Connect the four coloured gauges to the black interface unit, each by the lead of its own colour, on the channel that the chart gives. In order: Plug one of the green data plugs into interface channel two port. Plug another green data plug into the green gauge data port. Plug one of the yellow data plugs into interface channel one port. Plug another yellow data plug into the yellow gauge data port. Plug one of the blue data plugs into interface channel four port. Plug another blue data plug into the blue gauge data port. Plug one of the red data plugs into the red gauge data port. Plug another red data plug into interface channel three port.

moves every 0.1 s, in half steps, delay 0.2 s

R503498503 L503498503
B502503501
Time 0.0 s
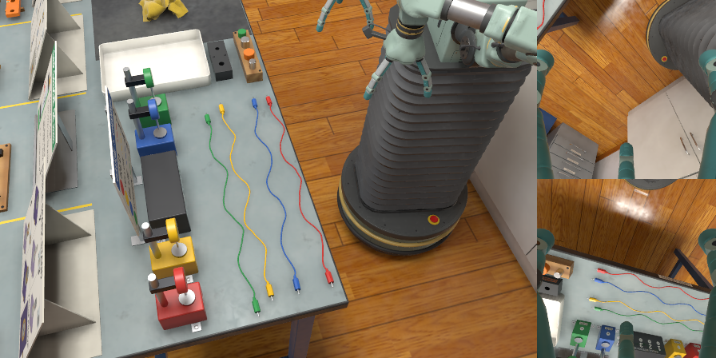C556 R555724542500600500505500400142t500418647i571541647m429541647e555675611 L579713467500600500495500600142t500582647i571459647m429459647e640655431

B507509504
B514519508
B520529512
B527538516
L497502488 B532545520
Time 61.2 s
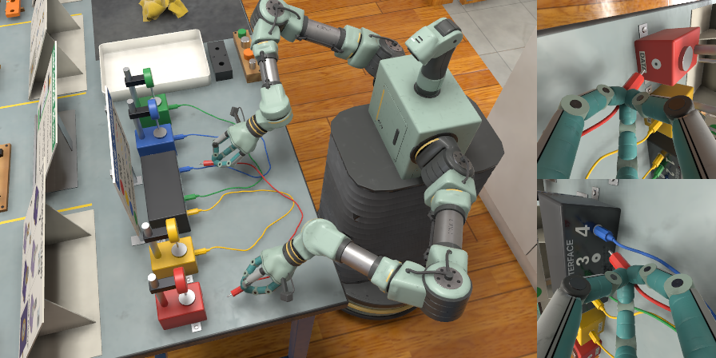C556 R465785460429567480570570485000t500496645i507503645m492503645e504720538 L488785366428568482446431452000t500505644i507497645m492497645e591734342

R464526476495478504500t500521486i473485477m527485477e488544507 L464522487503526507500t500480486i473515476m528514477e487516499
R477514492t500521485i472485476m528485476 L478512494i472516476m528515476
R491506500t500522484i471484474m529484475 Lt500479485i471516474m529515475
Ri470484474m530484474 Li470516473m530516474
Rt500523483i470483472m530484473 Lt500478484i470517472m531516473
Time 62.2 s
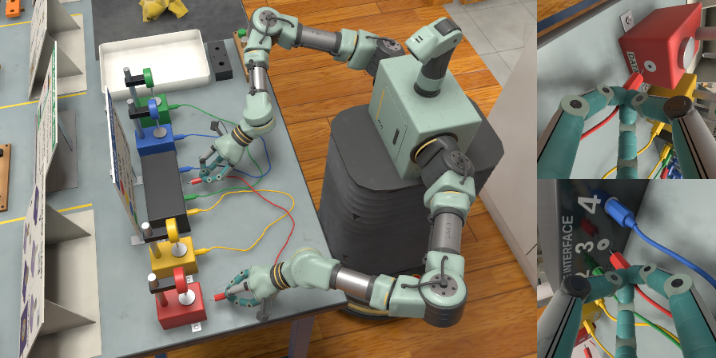C556 R457790452432564464570572496000t500496645i507503645m492503645e501730540 L480790363423564500441428463000t500504644i507497645m492497645e591739341

hold
hold
hold
R498498501497500508500 L496500502498502505500
R495498498495502513500 L492500501496504511500
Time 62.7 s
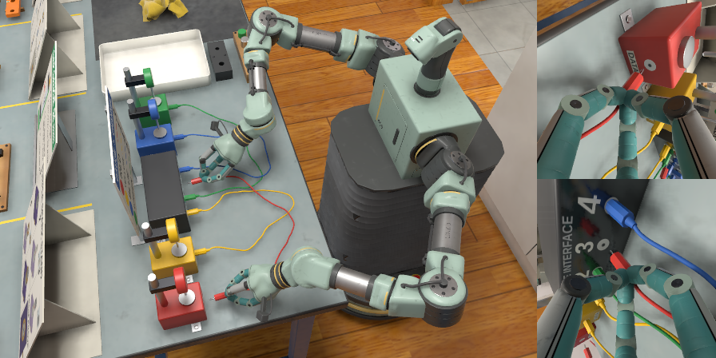C556 R457790452432564464570572496000t500496645i507503645m492503645e501730540 L480790364423564500441428463000t500504644i507497645m492497645e591739341

R492500497497502512500 L488502498496504511500
R490498498 L488498498
R488498498 L488496498
R487498499 L487494501
R486498497 L486496502
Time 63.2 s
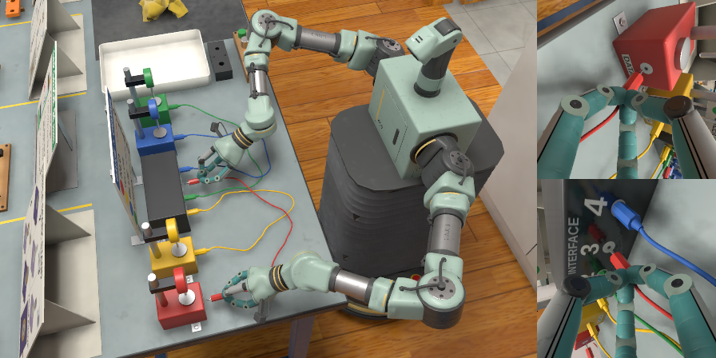C556 R455790451428559464565576494000t500496645i507503645m492503645e501732539 L477791363420560500444425465000t500504644i507497645m492497645e590741341

R486498497 L485496500
L490498498
hold
L496498500
hold
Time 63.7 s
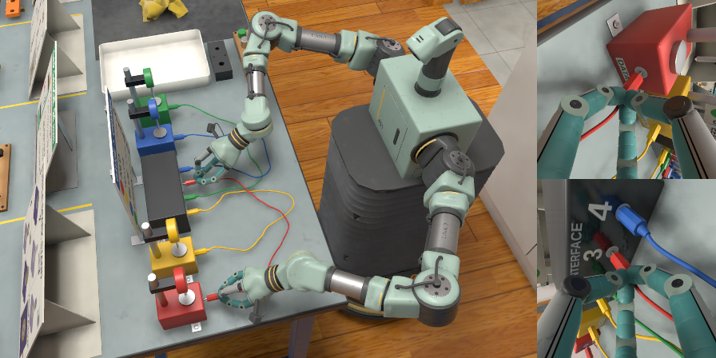C556 R453791450428559464565575494000t500497644i507504645m492504645e500733538 L475791363420560500444425465000t500504644i507496645m492497645e588741342

hold
R487496501 L491498500
R480496500 L484498498
R475496498 L479498496
R475498498499502503500 L476496495
R474498500 L478496494
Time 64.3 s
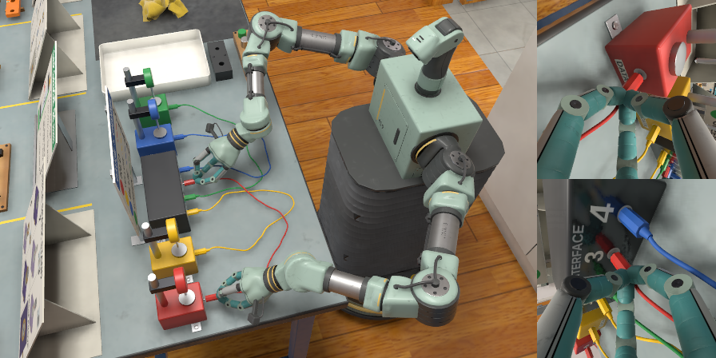C556 R452791450428560464566575494000t500497644i507504646m492504645e500733538 L474791362420560500444425465000t500503644i507496646m492496645e587741342

R477500503 L482498495499500503500t500478483
R489498505 L493500499
R498498505t500523482 L501498502
R502498504 L503498503
R506496504 L506498504
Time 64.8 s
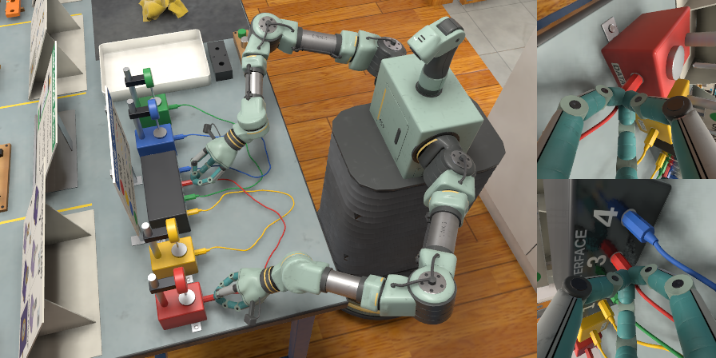C556 R450791450428559464565575494000t500498644i507505646m492504645e500734538 L472791362420560501443425465000t500503643i507495646m492496645e585741343

L506498504
R504496505
hold
hold
R502496504t500521485i471483473m530483474 Lt500480485i471517473m530516473
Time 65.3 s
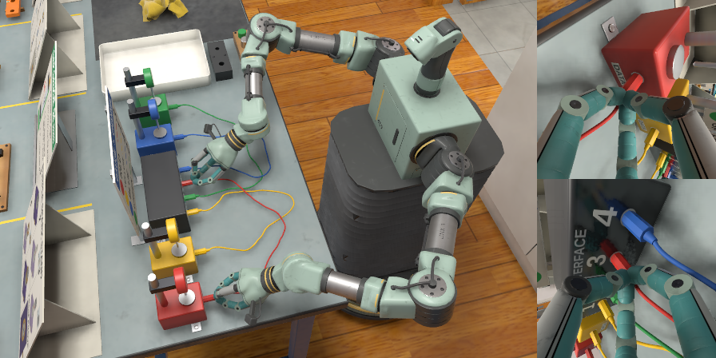C556 R450791450428559464565576494000t500497644i507504646m492504645e500734538 L473791362420559500444425466000t500503644i507496645m492496645e587741342

Rt500507493i484491487m516491487e500498496 L502496504t500493494i484509487m516508487
Rt500490500i502501498m498502498 L503496503t500509501i502499498m499498498
R504492505t500485502i509505501m491506501 L506492504t500515503i509494502m492494502
R513480505i509506502m490507502 L513480505i509494502m490492503
R520468507 L521466508e511480500
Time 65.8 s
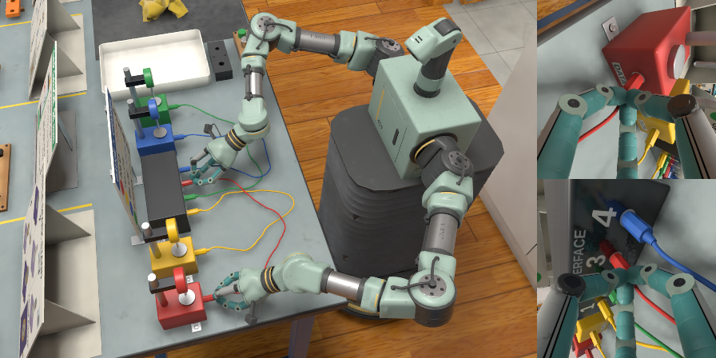C556 R450791450428559464565576494002t500492644i508504644m491504644e500733538 L473791362420560500444425465002t500508644i508496644m491497644e587741342

R532450508m497502501 L531450511m497498501
R542438512 L542438512
R559428516m501500500e520440515 L557426517
R570422520 L567420519
R572424521 L570422522
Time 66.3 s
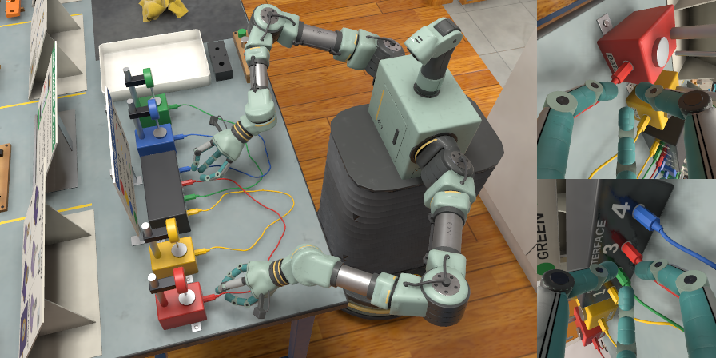C556 R456782452427559464565576494022t500481646i516509646m483510646e502728540 L479783364420559500444424465022t500519647i516491646m483490647e591738341

R567432519 L567432519
R557446517 L557444517
R545458513 L545456513
R528472510 L528472510
hold
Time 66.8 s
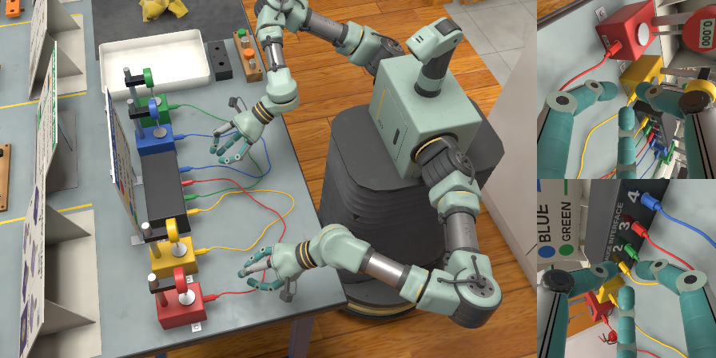C556 R470768455427559464565576494022t500481646i516509646m483510646e507715544 L493768367419559500444424466022t500519647i516491646m483490647e604735339

hold
hold
hold
hold
hold
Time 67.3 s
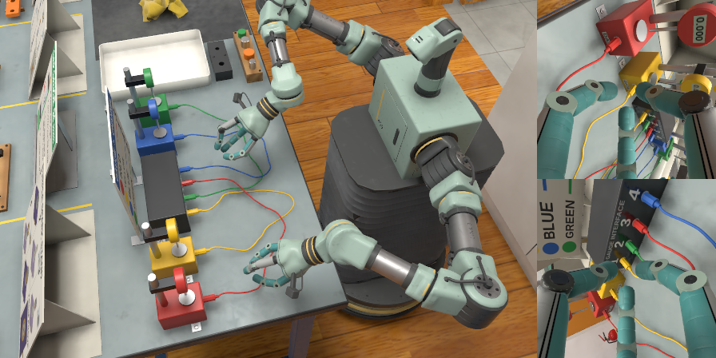C556 R472765456427559464565576494022t500481646i516509646m483510646e509712545 L495766368420560500444425466022t500519647i516491646m483490647e606735339

hold
hold
hold
hold
hold
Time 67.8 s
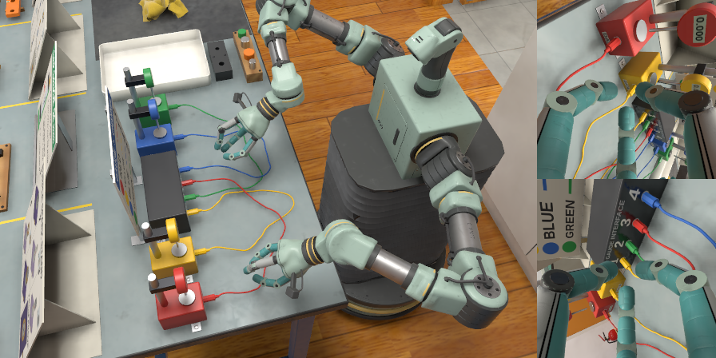C556 R472765456427559464565576494022t500481646i516509646m483510646e509712545 L495766368420560500444425466022t500519647i516491646m483490647e606735339

hold
hold
hold
hold
hold
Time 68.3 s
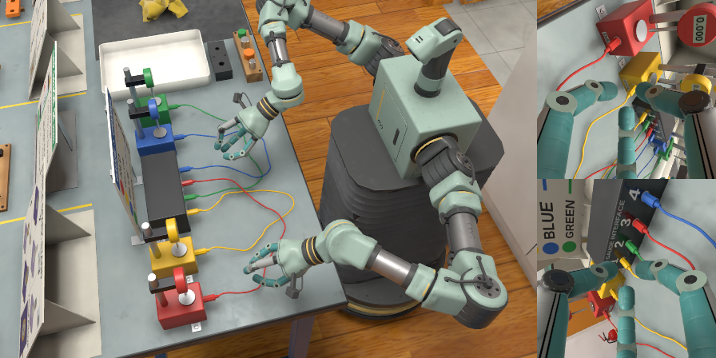C556 R472765456427559464565576494022t500481646i516509646m483510646e509712545 L495766368420560500444425466022t500519647i516491646m483490647e606735339

done
